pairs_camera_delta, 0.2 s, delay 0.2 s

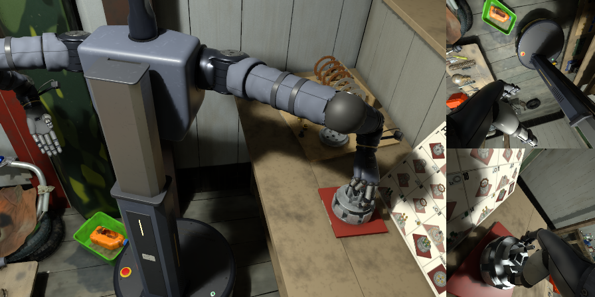R 406 135 1181, -24 72 65, 11 69 -72, 67, tips 16 7 125, 23 89 126, 6 89 125, -10 43 56, -22 42 51. L -575 -33 1332, 59 61 -52, 9 -70 -71, 96, tips 15 12 123, 21 -106 124, 4 -106 125, -13 -107 122, -28 -104 102. Base. Camera 1798, -1 -73 -69

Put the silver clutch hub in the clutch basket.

R: position x=+0 y=+2 z=+3 rotation rx=+0.0 ry=-0.2 rz=-0.3 grip=-15 thumb thumb_x=+2 thumb_y=+38 thumb_z=-7 index index_x=-2 index_y=-19 index_z=-1 middle middle_x=+0 middle_y=-20 middle_z=-3 ring ring_x=+0 ring_y=-1 ring_z=+1 little little_x=+1 little_y=+0 little_z=+0 | L: position x=+0 y=+0 z=+0 | base forward=+0 left=+0 turn_left=+0.0
